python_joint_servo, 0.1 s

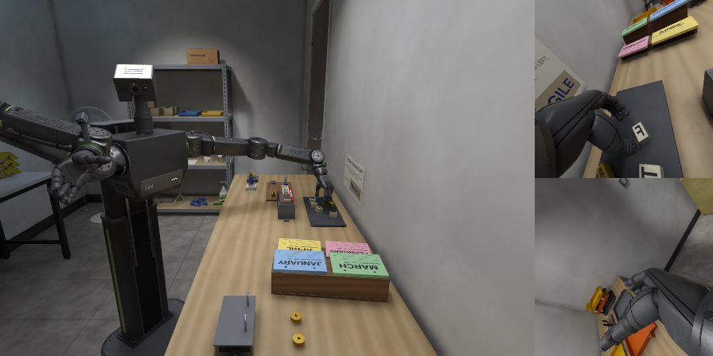R joints 20 128 -10 142 -138 76 35, 437 -428 408, 99 -15 2, -13 -92 -38, 81, tips 13 -10 103, 18 89 104, 3 90 105, -11 90 102, -24 88 86. L joints 78 58 -89 34 132 -67 -61, 569 515 66, -8 -15 -99, -87 49 0, 42, tips 13 -12 105, 20 -67 105, 5 -67 105, -8 -33 56, -18 -33 50. Torso joints 686. Base. Camera 1015 -708 566, -49 82 -29, 86 52 0
right.servo_j([0.353, 2.231, -0.166, 2.479, -2.402, 1.333, 0.612])
right.gripper.move(0.081)
right.move_thumb(0.013, -0.010, 0.103)
right.move_index(0.018, 0.089, 0.104)
right.move_middle(0.003, 0.090, 0.105)
right.move_ring(-0.011, 0.090, 0.102)
right.move_little(-0.024, 0.088, 0.086)
left.servo_j([1.369, 1.013, -1.558, 0.599, 2.300, -1.176, -1.069])
left.gripper.move(0.042)
left.move_thumb(0.013, -0.012, 0.105)
left.move_index(0.020, -0.067, 0.105)
left.move_middle(0.005, -0.067, 0.105)
left.move_ring(-0.008, -0.033, 0.056)
left.move_little(-0.018, -0.033, 0.050)
torso.move(0.686)
base.move(0.000, 0.000, 0.000)

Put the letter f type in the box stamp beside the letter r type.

left.servo_j([1.349, 1.027, -1.555, 0.636, 2.303, -1.149, -1.062])
left.gripper.move(0.043)
left.move_thumb(0.013, -0.012, 0.104)
left.move_middle(0.005, -0.066, 0.105)
